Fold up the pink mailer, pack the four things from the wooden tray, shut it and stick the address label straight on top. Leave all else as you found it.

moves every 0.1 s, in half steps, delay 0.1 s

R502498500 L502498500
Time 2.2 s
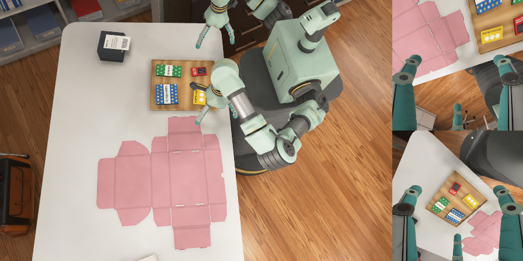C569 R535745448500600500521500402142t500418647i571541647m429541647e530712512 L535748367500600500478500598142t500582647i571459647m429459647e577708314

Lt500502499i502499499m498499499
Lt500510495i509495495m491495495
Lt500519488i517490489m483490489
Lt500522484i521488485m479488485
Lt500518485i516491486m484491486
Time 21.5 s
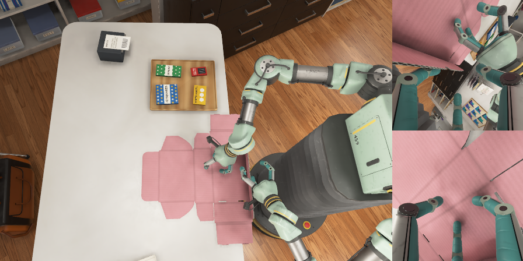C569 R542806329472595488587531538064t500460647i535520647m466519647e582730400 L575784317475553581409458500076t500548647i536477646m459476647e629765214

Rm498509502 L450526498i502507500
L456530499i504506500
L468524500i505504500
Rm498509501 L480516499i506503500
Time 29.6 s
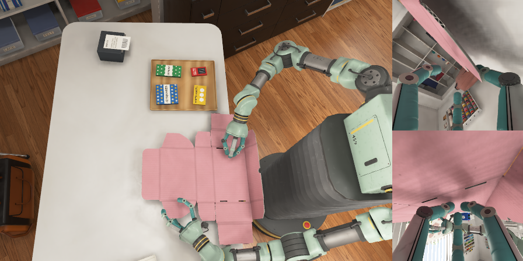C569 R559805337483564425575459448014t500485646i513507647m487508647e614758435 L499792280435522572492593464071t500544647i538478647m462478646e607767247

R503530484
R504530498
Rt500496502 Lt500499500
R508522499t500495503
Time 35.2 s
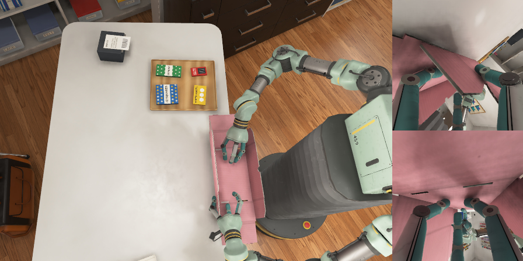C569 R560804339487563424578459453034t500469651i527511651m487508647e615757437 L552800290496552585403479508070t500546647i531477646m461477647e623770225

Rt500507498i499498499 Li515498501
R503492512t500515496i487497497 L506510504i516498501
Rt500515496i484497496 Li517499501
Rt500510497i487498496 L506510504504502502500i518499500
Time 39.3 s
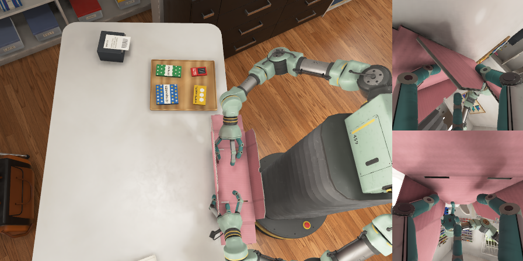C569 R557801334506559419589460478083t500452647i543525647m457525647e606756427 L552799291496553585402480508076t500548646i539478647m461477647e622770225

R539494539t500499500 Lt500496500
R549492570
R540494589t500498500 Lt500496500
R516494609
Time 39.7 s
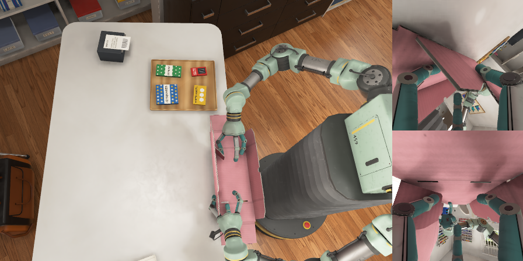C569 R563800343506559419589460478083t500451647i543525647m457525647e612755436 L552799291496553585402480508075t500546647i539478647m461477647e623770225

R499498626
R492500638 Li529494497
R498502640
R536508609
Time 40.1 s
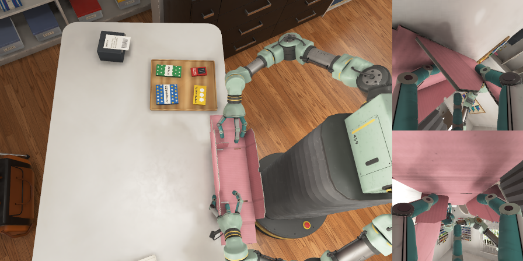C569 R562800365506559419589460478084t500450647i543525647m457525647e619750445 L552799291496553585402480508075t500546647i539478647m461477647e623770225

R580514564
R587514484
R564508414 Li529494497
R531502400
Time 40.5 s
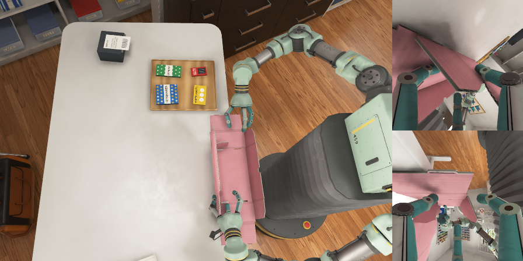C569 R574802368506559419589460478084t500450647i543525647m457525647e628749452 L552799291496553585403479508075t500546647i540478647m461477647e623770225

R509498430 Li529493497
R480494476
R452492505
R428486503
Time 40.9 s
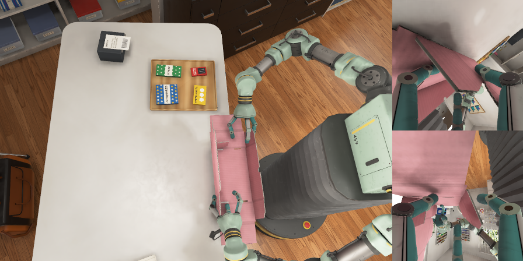C569 R572802360506559419589460478084t500450647i543525647m457525647e624751448 L552799291496553585403479508075t500546647i539478647m461477647e622770225

R419478488 Li529493497
R424474462
R436474443
R457478427
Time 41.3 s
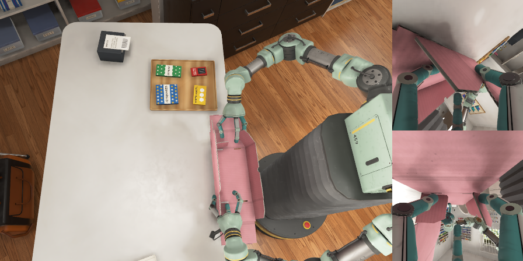C569 R560799357507558419589460478086t500450647i545527647m457525647e615751441 L552799291496553585402479508075t500546647i539478647m461477647e623770225

R478480416502500500500i498497500
R502488412
R524498414i497497500
R546510421i496498500 Li529493497
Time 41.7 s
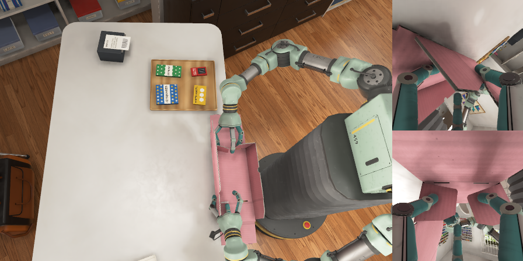C569 R558797343507559420589460478085t500450647i545524647m457525647e609753434 L552799291496553585402479508075t500546647i539477647m461477647e623770225

R559518434
R551516456i497501500
R532510478i499502500
R491494507
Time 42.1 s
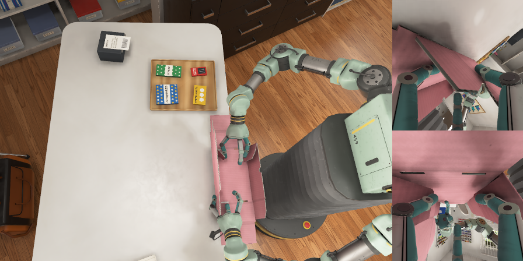C569 R566799335507559420589460478082t500450647i541523646m457525647e610756433 L552799291496553585403479508075t500546647i539478647m461477647e623770225

R458482533i501502500 Li529492497
R442478560i502502500
R446484580 Lt500498500
R468486604i502501500
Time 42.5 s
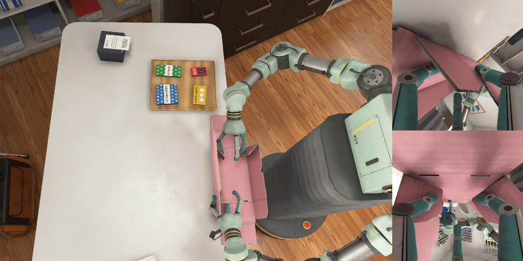C569 R559797343507559420589460478083t500450647i542525646m457525647e609753434 L552799291496553585403479508075t500546647i539477647m461477647e623770225

R491484626
R512482641500502498500i501500500
R526484644499506492500
R544490640498516476500 Li530492497
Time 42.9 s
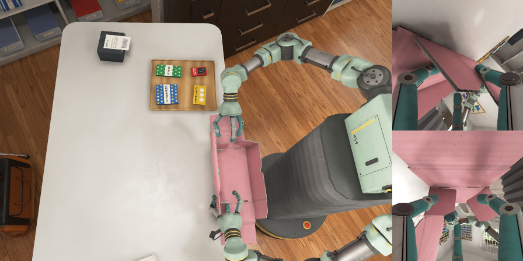C569 R559794365506559419588459477084t500450647i543525646m457525647e616747445 L552799291496553585403479508075t500546647i539477647m461477647e623770225

R563500631497528460500
R581510622496538442500
R592518615495544431500
R594528609495546427500 Lt500499499
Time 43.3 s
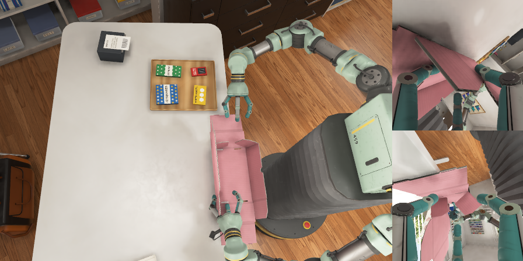C569 R571796386507555417568436463084t500450647i543525646m457525647e630742456 L552799291496553585403479508075t500546647i539477647m461477647e623770225

R591538605495544427500
R568568585496534442500
R538600563497522462500 Lt500498500
R510628533499510480500
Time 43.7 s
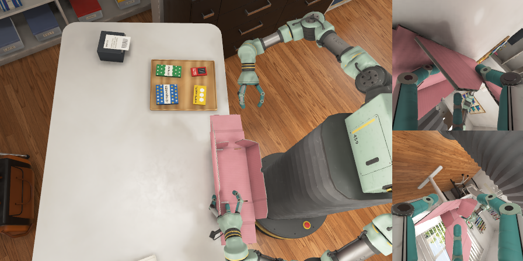C569 R583805402507550414533417454084t500450647i543525646m457525647e639741460 L552799291496553585403479509076t500547646i540478647m461477647e622770225

R493640510
R482622467
R475592426
R478554422
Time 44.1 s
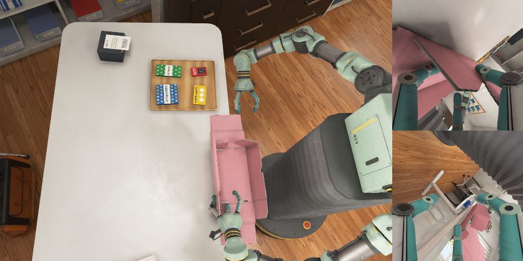C569 R580826399508550414529416454084t500450647i543525646m457525647e632755451 L552799291496553585403479508075t500546646i540477647m461477647e623770225

R488526447
hold
hold
Lt500497500
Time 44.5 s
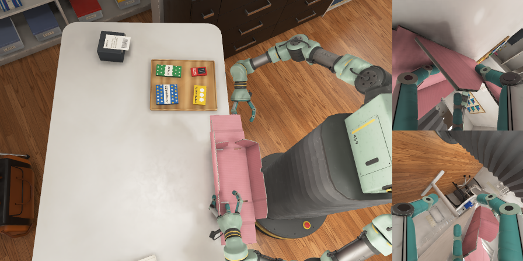C569 R579830393508550414529416454084t500450647i543525646m457525647e631758448 L552799291496553585403479508076t500546646i540477647m461477647e623770225

Li529492496
hold
R500496498
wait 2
R511480539
R525458574
R539420575
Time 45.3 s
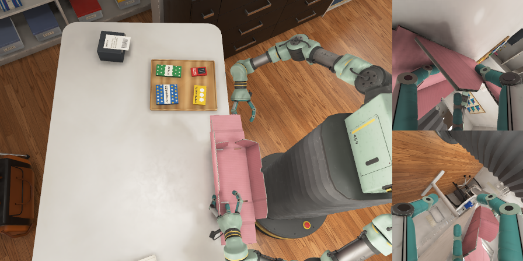C569 R580829395508550414529416454084t500450647i543525646m457525647e632756450 L552799291496552585403479508075t500546647i539477647m461477647e623770225

R545388541498500502500 Lt500498500
R546368499499498508500
R544366467499494518500
R539386427499482544500 L504518498i529493497
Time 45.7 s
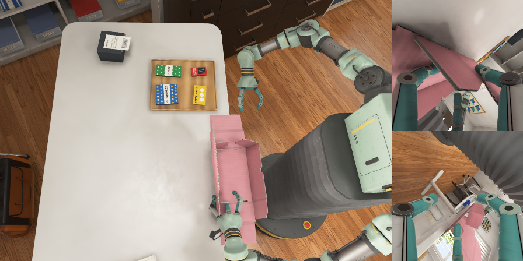C569 R586811403506551414531417454084t500450647i543525646m457525647e642741462 L552799291496553585403479508075t500546647i540477647m461477647e623770225

R534412394499472570500
R529432370502464590500
R526442362503462600500
R524446357505460603500
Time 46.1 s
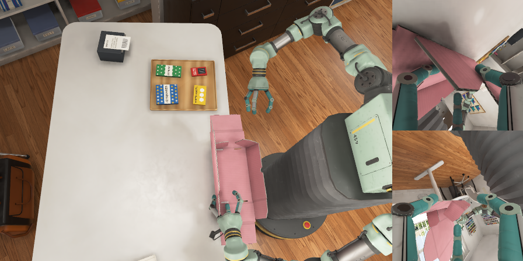C569 R592797386500552415567437461084t500450647i543525646m457525647e648734465 L552799291496552585403479508076t500546647i540477647m461477647e623770225

R524448357507460603500
R522450367509462595500 Lt500497500
R521454381510466585500e461518483
R518458391511470577500
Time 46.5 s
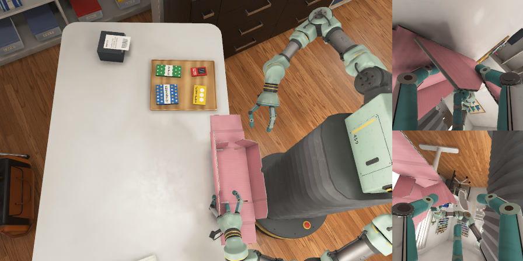C569 R595789364489553416597486478084t500450647i543525646m457525647e645737463 L552799291496552585403479508075t500546647i540477647m461477647e622770225

R513466397511472571500
R511472399511474569500e459570459
R499486402510476561500e462594443
R475520406509484547500e459608429
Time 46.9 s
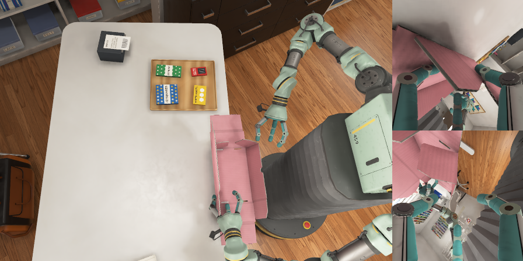C569 R597784347481552417596527495084t500450647i543525646m457525647e637747457 L552799291496552585403479508075t500546647i540477647m461477647e623770225

R452544416506488529500e447592424
R440528440507488515500e434542441
R438494465506486504500
R439472486506484500500
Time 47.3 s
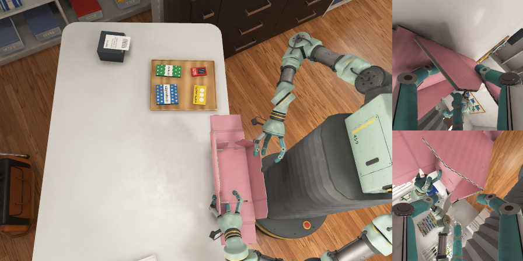C569 R590789334479552417590543504084t500450647i543525646m457525647e628757447 L552799291496552585403479508075t500546647i540477647m461477647e623770225

R442470494502486500500 Li528493497
R460480495
R478488496 Lt500498499
Ri500498500
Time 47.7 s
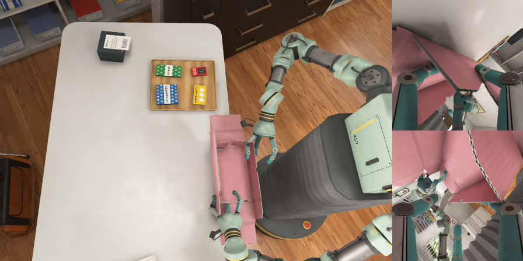C569 R582785333485553416590543511085t500450647i544527646m457525647e621752445 L552799291496552585403479508075t500546647i540477647m461477647e623770225

hold
Ri499497500 Lt500498500
R510504499500502500500
R544522503500510500500
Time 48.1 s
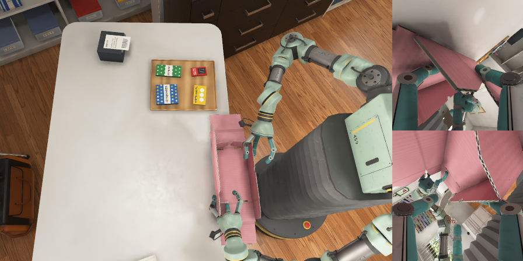C569 R581785333485553416590543511085t500450647i544526647m457525647e621753445 L552799291496552585403479508075t500546646i540477647m461477647e623770225

R575526513498518500500i499497500
R589494539496518496500i500499500
R575460566495516486500i500501500
R546462590493518463500
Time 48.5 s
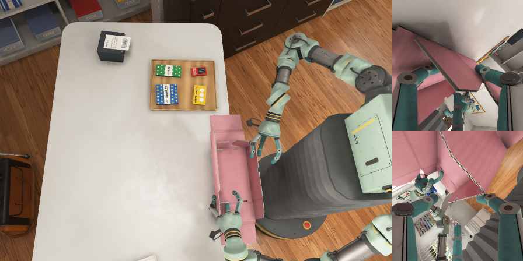C569 R592786337479552417591542503084t500450647i543524647m457525647e633753452 L552799291496552585403479508075t500546646i540477647m461477647e623770225

R519490604488522441500 Lt500498500
R498518612485530425500e562430555
R487534619486534415500e561452541
R483540625487538409500e554468528
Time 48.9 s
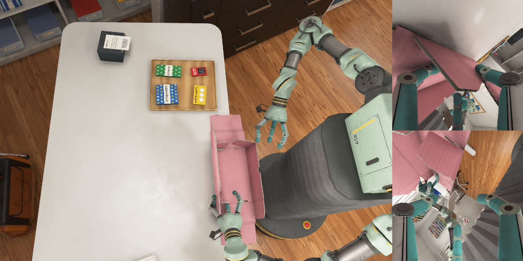C569 R596785354485553417599510489084t500450647i543525647m457525647e643741462 L552799291496552585403479508075t500546647i540477647m461477647e622770225

R481542631487540403500
R480544635487542399500
R480546637489542397500
R480548637493542397500
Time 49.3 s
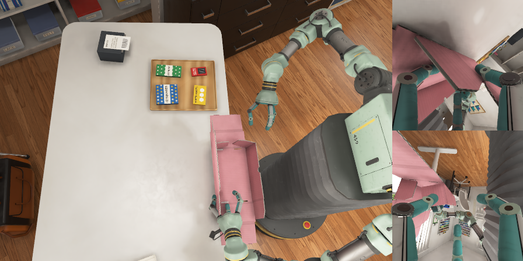C569 R593793376495553415584456468084t500450647i543525646m457525647e649737465 L552799291496552585403479508075t500546647i540477647m461477647e623770225

R480552635497540398500
R475568619498534412500 Li527493498
R468592588501524436500
R462618553501514462500
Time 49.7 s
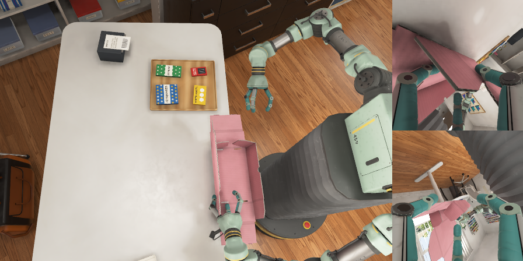C569 R589803398505550414540420456084t500450647i543525646m457525647e645741462 L552799291496553585403479508075t500546647i540477647m461477647e623770225

R456634523
R457624483
R459600435
R468564417
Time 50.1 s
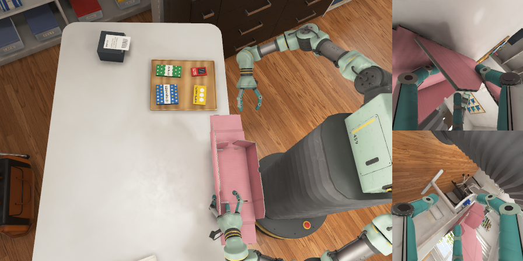C569 R582823402507549413528415455084t500450647i543525646m457525647e635756451 L552799291496553585403479508075t500546647i539477647m461477647e623770225

R479534434
hold
Li528493497
hold
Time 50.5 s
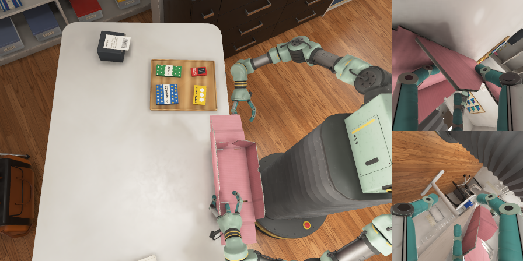C569 R579830393507550414529416454084t500450647i543525646m457525647e632760447 L552799291496552585403479508075t500546647i539477647m461477647e623770225

hold
R506466496
R510432495500502500500
R508404495
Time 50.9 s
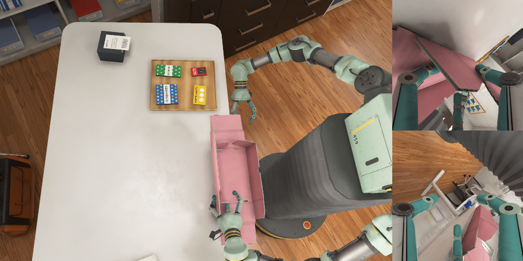C569 R579826392507550414529416454084t500450647i543525646m457525647e634758450 L552799291496553585403479508075t500546647i539477647m461477647e623770225

R507396492
R503398484
R504398476m500501500
R501402464498494504500
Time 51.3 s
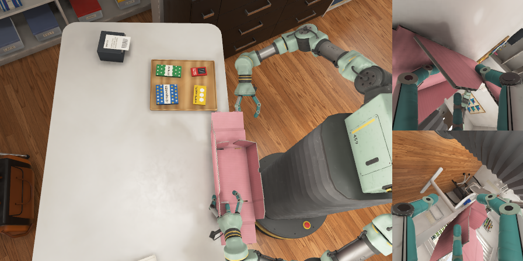C569 R580809390506550414528416453084t500450647i543525646m457524647e637749456 L552799291496552585403479508075t500546647i539477647m461477647e623770225

R497406454495486510500
R492416439493476516500 Lt500497500
R489426429492468522500 Li528493496
R488440417490462525500
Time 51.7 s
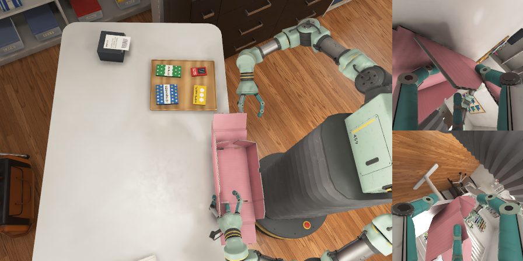C569 R579795382512548413539417459084t500450647i543525646m457524647e635745457 L552799291496552585403479508075t500546647i539477647m461477647e623770225

R487454409490462527500m500502499
R487468401490462525500
R487480399490464525500
R493490401493472520500m499502500
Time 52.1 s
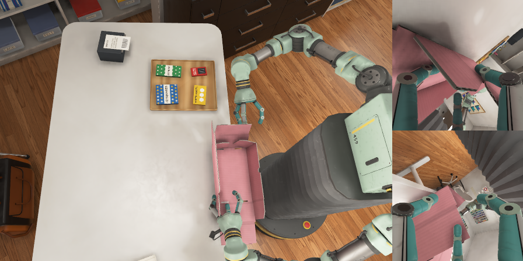C569 R577789367524546414558423475083t500450647i543525646m457525646e624749449 L552799291496552585403479508075t500546647i540477647m461477647e623770225

R500500410495486516500 Lt500498499i527493497
R507508430497508518500m499501501
R509514453498530524500
R512518467496544528500m499501501
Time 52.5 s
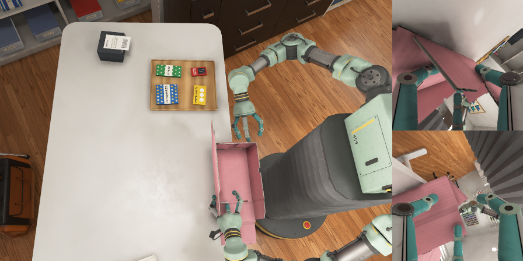C569 R577790355519546413567429477084t500450647i543525646m457526646e623753446 L552799291496553585403479508075t500546646i540477647m461477647e623770225

R510520473496550528500 Lt500498500
R496514472505540518500m499500501
R478508470520528505500
R456500469535514492500m499498500
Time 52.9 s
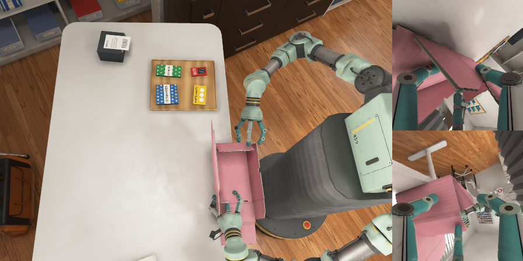C569 R576793351493549413567438460085t500450647i543525646m456527647e631755450 L552799291496553585403479509076t500547646i540478647m461477647e622770225

R446500468545506481500m499498500
R456502471548514475500m500497500
R476508474546528475500 Lt500497500
R494510477542538477500m501497500 Lt500497500
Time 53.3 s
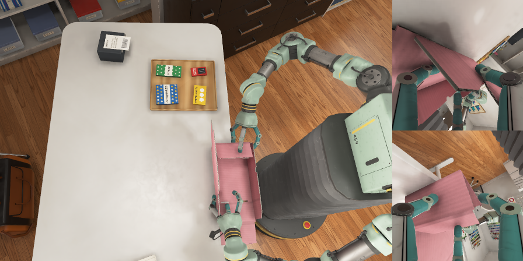C569 R570794346494568427557442441087t500450647i545526646m455527647e617751444 L552799291496553585403479509076t500546646i540477647m461477647e622770225

R499512480538544477500i497499500 Lt500497500
R501514482538544477500m501497500
R501516482538544477500i497499500
R503518482540544477500i497499500m501497500
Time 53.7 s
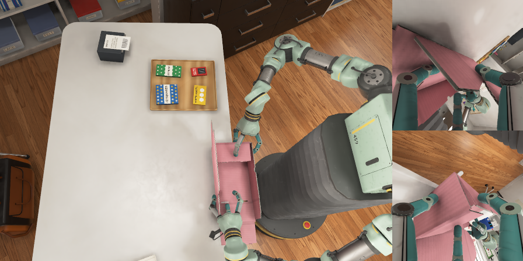C569 R570797344488583445533451419086t500450647i545525646m456526646e610749438 L552799291496553585403479509075t500546647i540477647m461477647e622770225

R505516486538544477500i497499500
R505512490527532482500i497499500 Lt500497500
Rm502497501
Ri497500501
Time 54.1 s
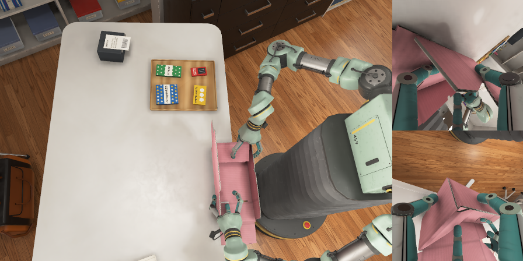C569 R571799342488591461512462408085t500450647i544524646m456525646e603749430 L552799291496552585403479509075t500546647i540477647m461477647e622770225

hold
hold
R498514502508492499500t500505500i499501500m504497500 Li527493498
R498524502516480499500 Lt500498499
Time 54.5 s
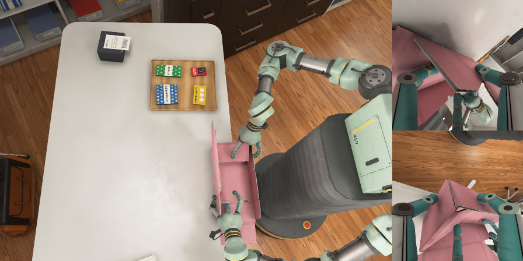C569 R571799342489592462512463408084t500451647i544525647m457525647e602748430 L552799291496553585403479509075t500545647i540477647m461477647e623770225

R498526504522472498500t500505500i500500499m504498499
R500518506528468498500t500505500m500500499
R504512506528466500500t500505500i501500500m499500500
R505510508528464500500t500505500m499500500
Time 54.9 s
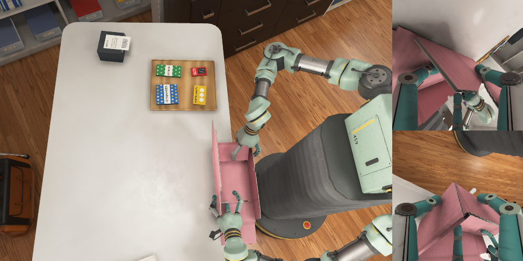C569 R571803343494596473528476407079t500458647i544525646m457525646e597745425 L552799291496552585403479509075t500545646i539477647m461477647e623770225

R507510509528464500500t500505500 Li527493497
R507510511528464500500t500505500m500499500
R509510511528464500500t500505500 Lt500499500
R511508513526464500500t500505500m501500500
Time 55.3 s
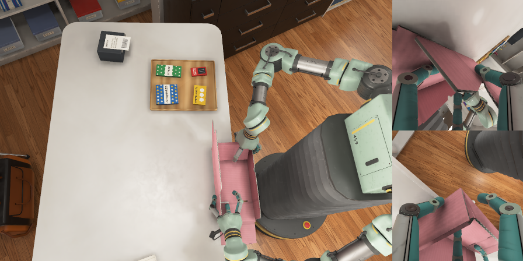C569 R572805345498599488547490412077t500464647i544525647m454526646e592740420 L552799291496552585403479509075t500545646i539477647m461477647e623770225

R511510513516464499500t500505500m501500500
R511510515504466500500t500505500m501500500
R511508515494470502500t500505500m501500500
R513502517490476501500t500505500e514494529
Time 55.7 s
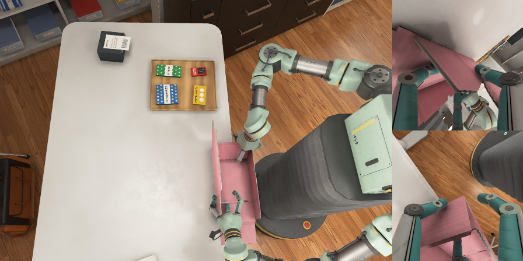C569 R574806348499600493563495423074t500470647i544525647m452527646e591738419 L552799291496552585403479509075t500546646i539477647m461477647e623770225

R513500515490480501500t500505500m501500500e516496531
R511498515488482499500t500505500
R505498514484490499500t500505500m501500501 Lt500499500
R499496514480496497500t500505500
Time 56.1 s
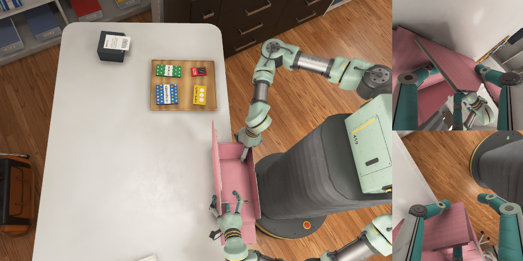C569 R575806350500599486571490430072t500477647i544525647m450529646e594737425 L552799291496552585403479509075t500546646i539477647m461477647e623770225

R497496510480500499500t500505500m501500500
R495494508482502499500t500505500m500499500
R498494504482502499500t500505500m500499500
R498494502482500499500t500505500m500499500 Lt500500501
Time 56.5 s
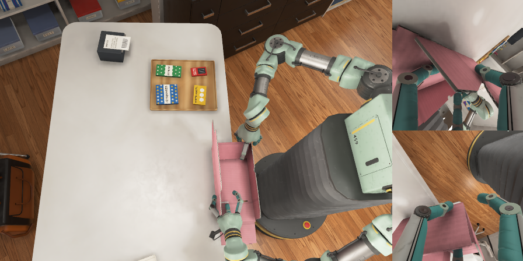C569 R575806351501597475571481432070t500483647i544525647m448531646e599739431 L552799291496552585403479509075t500546646i539477647m461477647e623770225

R500494502484500499500t500505500m500499500
R500496502484500499500t500505500
R500494502484500499500t500505500m500499500 Lt500499500
R500496502484500499500t500505498i494497500m507495501
